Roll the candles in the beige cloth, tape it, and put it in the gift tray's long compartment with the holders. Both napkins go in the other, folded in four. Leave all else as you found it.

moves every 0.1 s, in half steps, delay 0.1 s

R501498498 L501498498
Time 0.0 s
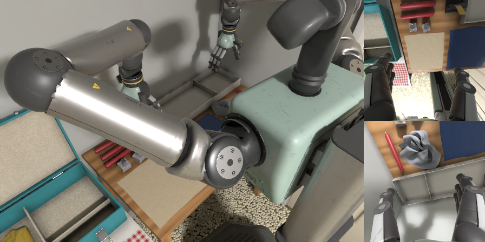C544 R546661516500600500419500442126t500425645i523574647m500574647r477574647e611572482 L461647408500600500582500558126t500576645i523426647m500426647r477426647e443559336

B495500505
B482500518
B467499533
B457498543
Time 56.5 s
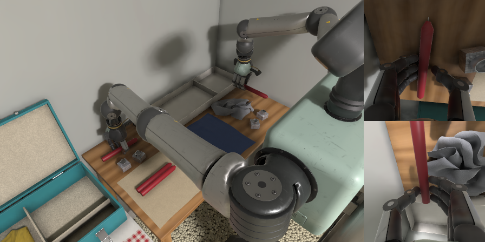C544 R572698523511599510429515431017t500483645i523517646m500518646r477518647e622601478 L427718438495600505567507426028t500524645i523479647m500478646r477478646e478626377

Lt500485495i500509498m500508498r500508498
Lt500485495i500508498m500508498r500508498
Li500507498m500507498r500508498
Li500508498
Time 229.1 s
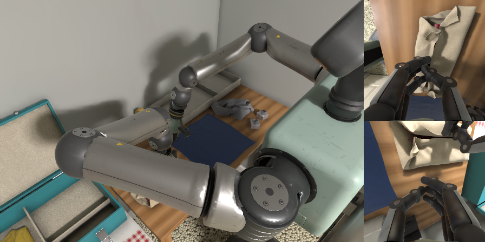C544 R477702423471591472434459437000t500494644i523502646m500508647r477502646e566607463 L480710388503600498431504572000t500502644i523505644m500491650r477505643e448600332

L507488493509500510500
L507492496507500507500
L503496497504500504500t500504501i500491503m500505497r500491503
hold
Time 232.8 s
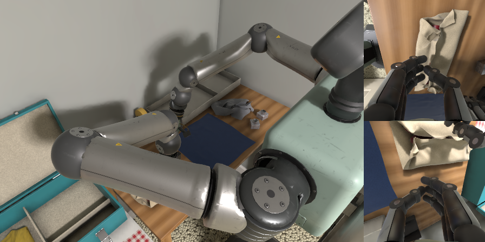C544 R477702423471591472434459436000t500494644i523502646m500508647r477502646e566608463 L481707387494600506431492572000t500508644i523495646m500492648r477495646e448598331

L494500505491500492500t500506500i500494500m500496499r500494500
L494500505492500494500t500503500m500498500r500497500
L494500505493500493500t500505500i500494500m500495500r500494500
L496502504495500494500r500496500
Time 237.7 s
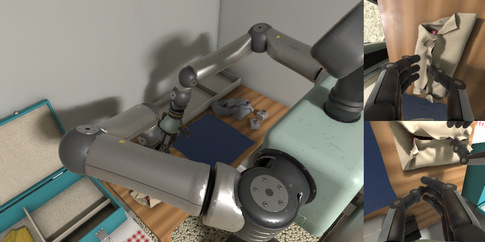C544 R477702423471591472434459436000t500494644i523502646m500508647r477502646e566607463 L476710387514598486432519570019t500519645i523482647m500482647r477482647e449601335

L492502491504500504500
L496502493504500504500
L500502494504500504500
L500504497505500506500
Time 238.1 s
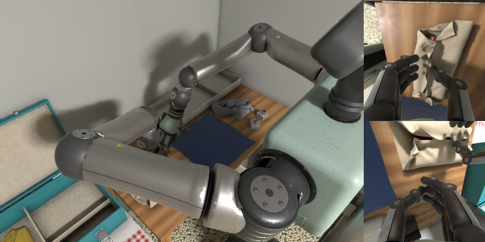C544 R477702423471591472434460436000t500494644i523502646m500508647r477502646e566607463 L475711385511599489431516571023t500521645i523480647m500480647r477480647e448601332

L501504499507500507500
L503506497508500506500e500498497
L503506497508500506500i500501500m500501500
L501504499505500506500
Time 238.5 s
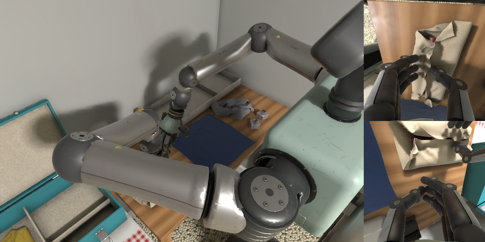C544 R477702423471591472434459437000t500494644i523502646m500508647r477502646e566607463 L474712385507600493431510571024t500522645i523480647m500480647r477480647e447601331

L501502499504500504500
L503500500
hold
hold
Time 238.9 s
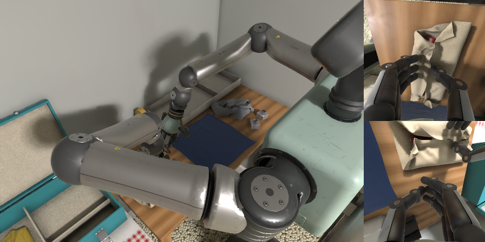C544 R477702423471591472434459436000t500494644i523502646m500508647r477502646e566607463 L474713385504600496430505572023t500522645i523481647m500481647r477480647e447601330

Lt500498500i500501500m500501500r500501500
Lt500494498i500503499m500503499r500503499
Lt500490497i500505499m500505499r500505499
Lt500490496i500505498m500505498r500505498
L503498497t500492497i500505499m500505499r500505499
L504498496t500494498i500504499m500504499r500504499
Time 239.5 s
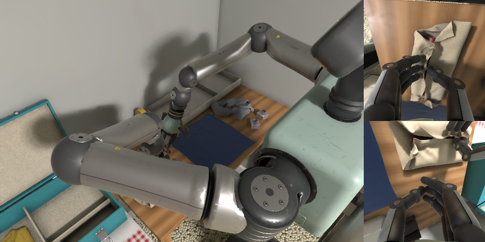C544 R477702423471591472434460436000t500494644i523502646m500508647r477502646e566607463 L474713385504600496430505572011t500514643i523485646m500485646r477484646e447601330

L504498496
L506498497t500497500i500502500m500502500r500503500
Lt500497500i500502500m500502500
L503498497i500502500m500502500r500502500
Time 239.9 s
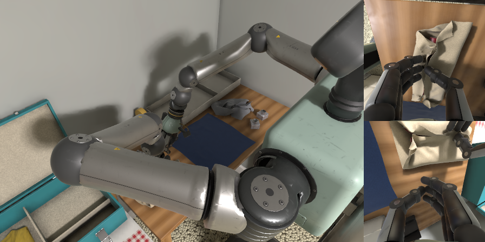C544 R477702423471591472434460436000t500494644i523502646m500508647r477502646e566607463 L475713384504600496430505572002t500509641i523488645m500489645r477488645e447601329

L503498497501500501500t500497500i500503500m500503500r500502500
Lr500502500
Lt500499500
Lt500501501
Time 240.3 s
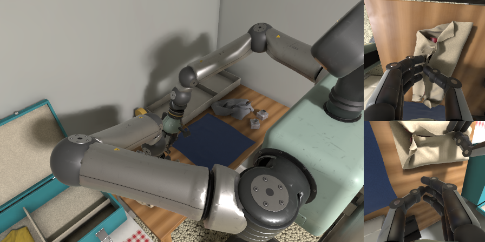C544 R477702423471591472434460436000t500494644i523502646m500508647r477502646e566607463 L475713384503600497430504572000t500507642i523492645m500490646r477491645e447601329

Lt500502501i500499501m500501500r500500501
Lt500502501r500499501
L503498500499500499500t500505502i500497501m500498501r500497501
L504496499t500508502i500495501m500495501r500495501
L506494500496500498500t500510502i500493501m500493501r500493501
L506494500496500498500t500506501i500496500m500496500r500497500
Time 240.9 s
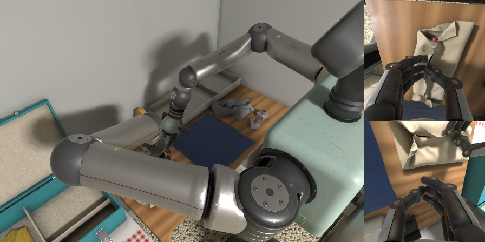C544 R477702423471591472434460436000t500494644i523502646m500508647r477502646e566607463 L475712384504600496430506572006t500512644i523488646m500488646r477487646e447601329

L507494502497500497500t500506501i500495500m500495500r500495500
L508494500496500496500t500503500i500498500m500498500r500498500
L508494500t500506500i500495500m500495500r500495500
L510496499497500497500t500503500i500497500m500497500r500498500
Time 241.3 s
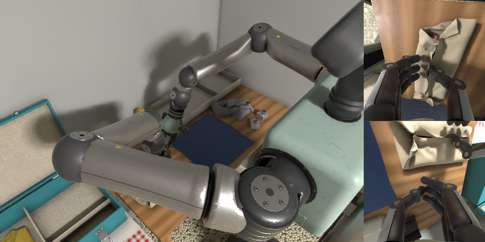C544 R477702423471591472434460436000t500494644i523502646m500508647r477502646e566607463 L477711384507600493431510571018t500518645i523483647m500483646r477483647e447601331

L510496499497500497500t500505500i500495500m500495500r500495500
L510498499500500500500t500502500i500498500m500498500r500498500
L510500499503500503500t500505500i500495500m500495500r500495500
L511502498505500506500t500503500i500498500m500497500r500497500
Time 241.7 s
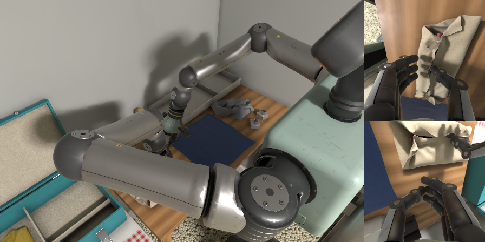C544 R477702423471591472434459436000t500494644i523502646m500508647r477502646e566607463 L478711384508599492431511571026t500523645i523479647m500479646r477479647e448600332

L514502498508500509500t500506500i500495500m500495500r500494500
L516504497511500512500t500502500i500498500m500498500r500498500
L514504498514500512500t500505500i500495500m500495500r500495500
L511504498514500512500t500502500i500497500m500498500r500498500
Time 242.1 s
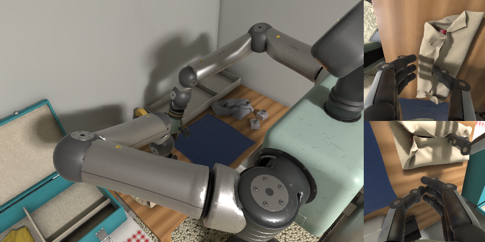C544 R477702423471591472434459436000t500494644i523502646m500508647r477502646e566607463 L481712384501600499430501572034t500527645i523475647m500475647r477475647e448601331

L507504496512500513500t500504500i500496500m500496500r500496500
L506506497515500514500t500503500i500497500
L504506499516502515500
L504506499516500515500i500499500
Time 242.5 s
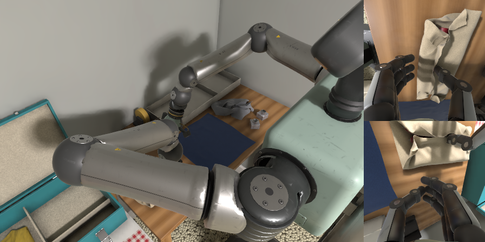C544 R477702423471591472434459437000t500494644i523502646m500508647r477502646e566607463 L482714384491599510431487571042t500530645i523471647m500471647r477471647e447602330

L504504499515500514500
L503504497511500512500t500499500i500501500m500501500r500501500
L503502497509500510500
L503500500508500509500m500501500
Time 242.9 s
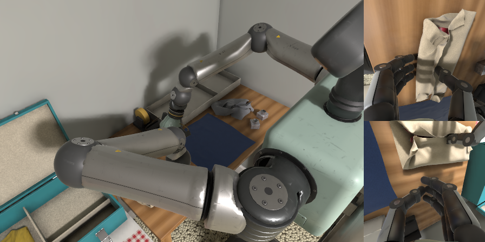C544 R477702423471591472434460436000t500494644i523502646m500508647r477502646e566607463 L482715384482597518433475569043t500531645i523470647m500470647r477470647e447605330

L501498501507500507500t500496499i500502499m500502499r500502499e503498506
L500498500505500506500t500499500i500502500m500501500r500502500
L499498501505500506500i500501500r500501500
L500500503505500503500t500497499i500502500m500502500r500502500
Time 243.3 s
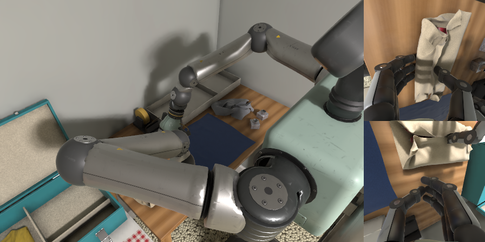C544 R477702423471591472434459437000t500494644i523502646m500508647r477502646e566607463 L481715384477594524434467568039t500529645i523472646m500472646r477472646e447605332

L500500503505500503500t500499500i500501500m500501500r500501500e496514496
L500498503t500496500i500504500m500504500r500504500e497512494
L500498503501500501500t500496500i500505500m500504500r500505500e497510497
L497498503m500505500
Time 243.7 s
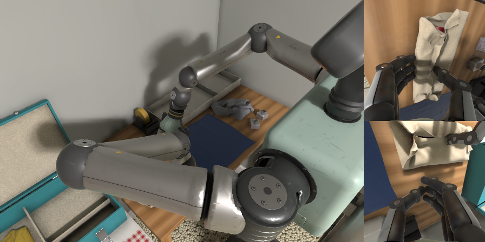C544 R477702423471591472434460436000t500494644i523502646m500508647r477502646e566607463 L481715385475593526435464567036t500528644i523474646m500473646r477474646e447607331

L499496501496500498500t500496500i500505500m500505500r500505500
L500494503491500492500t500496500i500504500m500504500r500505500
L500492503489500488500m500504500r500504500
L500494503488500487500t500496500i500503500m500504500r500504500
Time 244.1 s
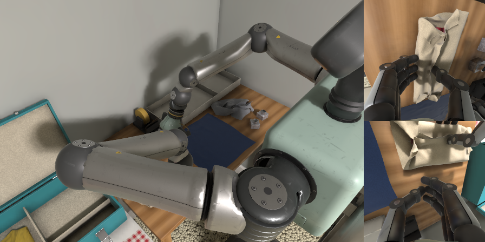C544 R477702423471591472434459436000t500494644i523502646m500508647r477502646e566607463 L480714386478595522434469568025t500523644i523480646m500480646r477479647e447606331

L499494501486500488500t500498500i500501500m500501500r500502500
L497494503488500489500t500494498i500504499m500503499r500504499
L498494504488500489500t500490496i500506498m500505498r500506498
L500496503488500489500t500491497
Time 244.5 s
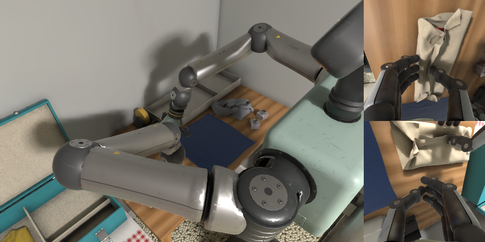C544 R477702423471591472434460437000t500494644i523502646m500508647r477502646e566607463 L480714386487598514432481571018t500519644i523483646m500483646r477483646e447604329

L500496503489500491500t500493498i500504499m500504499
L500496503493500493500r500502500
Lt500497500i500502500m500502500r500502500
L501498499499500499500i500502500m500502500r500502500
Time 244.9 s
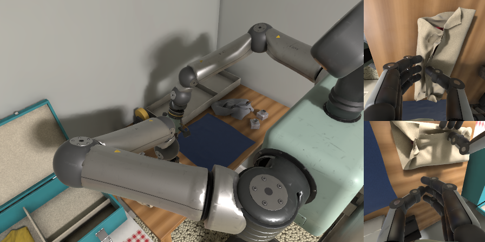C544 R477702423471591472434459437000t500494644i523502646m500508647r477502646e566607463 L479713387493599507431490572006t500511641i523487645m500487645r477487645e447604330

Lt500498500i500502500m500502500r500503500
Lt500498500i500502500m500502500
Lt500498500i500502500m500502500r500502500
Lt500499500
L501498499499500499500t500502502i500500501m500500501
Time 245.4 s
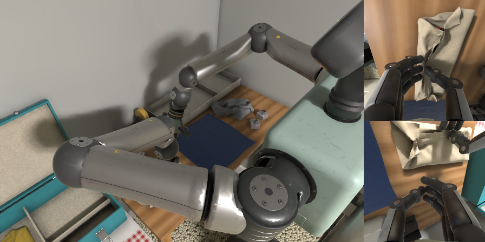C544 R477702423471591472434459436000t500494644i523502646m500508647r477502646e566607463 L479713387494600507431491572001t500508641i523490645m500489645r477490645e447604330

L501496499496500496500t500503502m500499501r500499501
L500496500492500494500t500504502i500499501
L501496501491500492500t500504502i500498501m500498501r500497501
L503496500491500492500t500505502i500496501m500497501r500496501
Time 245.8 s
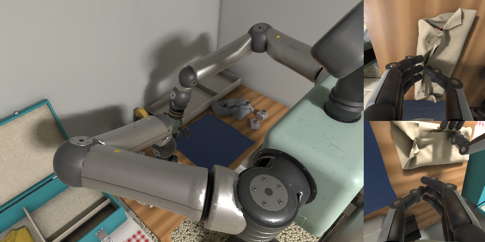C544 R477702423471591472434460436000t500494644i523502646m500508647r477502646e566607463 L479713386497600503431496572004t500511643i523489646m500489645r477489646e447603330

L504496499t500505502m500496501
L504498499501500501500
L504500496507500505500t500502500m500499500
L506500495509500508500
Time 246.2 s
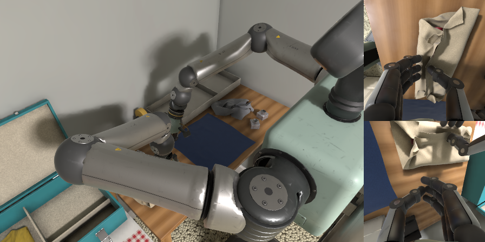C544 R477702423471591472434459436000t500494644i523502646m500508647r477502646e566607463 L480712386499600501431499572012t500515645i523486647m500486646r477486647e447603331

L507500493511500512500
L506500495511500512500t500499500i500501500m500501500r500501500e500498500
L507500496509500508500e501498501
L506498497508500506500t500501500i500501500m500499500
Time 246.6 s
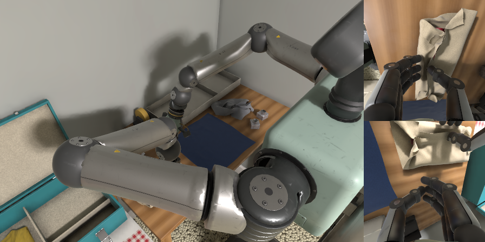C544 R477702423471591472434459436000t500494644i523502646m500508647r477502646e566607463 L480713385492599508431488572012t500516645i523486647m500486646r477486647e447603330

L504498496507500507500t500497499i500502500m500501500r500502500
L504498496507500507500t500499500i500501500
L504500496507500507500m500501500r500501500
L503500497505500506500t500496499i500502499m500502499r500502499
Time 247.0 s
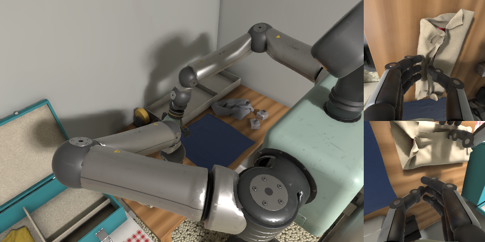C544 R477702423471591472434460436000t500494644i523502646m500508647r477502646e566607463 L481713385487598513432482571010t500514644i523487647m500487646r477488647e447603329

L504500499504500504500t500498500i500503500m500502500r500502500
L504498499i500501500m500501500r500501500
Lt500495498i500503499m500502499r500503499
Lt500491496i500505498m500505498r500505498
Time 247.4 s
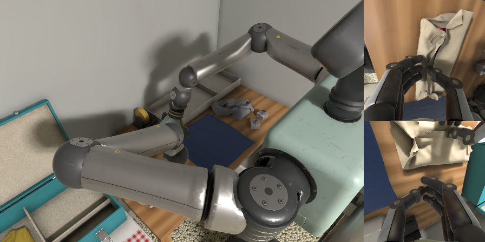C544 R477702423471591472434460436000t500494644i523502646m500508647r477502646e566607463 L481713385484597516432478570006t500512644i523489646m500488646r477489646e447604330

Lr500505498
hold
Lt500498499i500501500m500502500
Lt500502501i500498501m500500501r500498501
L500498500499500499500t500508503i500494502m500496502r500493502
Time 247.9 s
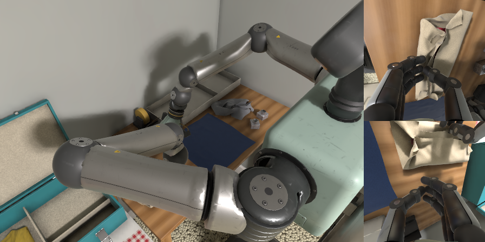C544 R477702423471591472434460436000t500494644i523502646m500508647r477502646e566607463 L481713385484597516432478570000t500506642i523494645m500491645r477494645e447604330

L500500500497500497500t500509503i500493502m500496501r500492502
L501500501496500496500t500508502i500494501m500495500r500493501
L501498501496500496500t500506501i500495500m500496500r500495500
L501498501496500496500t500504501r500497500
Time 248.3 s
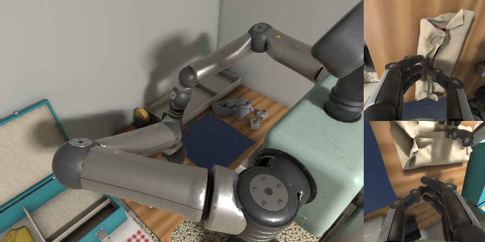C544 R477702423471591472434460436000t500494644i523502646m500508647r477502646e566607463 L481713385487598514432481571009t500514644i523487647m500487646r477487646e447604329

Lt500504500i500496500m500496500r500497500
L500500500497500497500t500504500r500497500
Lt500504500i500496500m500496500r500496500
L501498501
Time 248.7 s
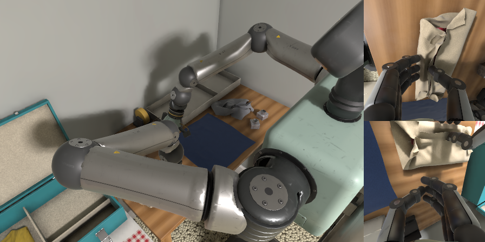C544 R477702423471591472434459436000t500494644i523502646m500508647r477502646e566607463 L480713385489599512431484571018t500518645i523483646m500483646r477483646e447604329

L500496503t500504500i500496500m500497500r500497500
Lt500504500m500497500r500497500
L500496503501500501500t500504500i500497500m500497500r500497500
L500496503503500503500t500503500i500497500m500497500r500497500
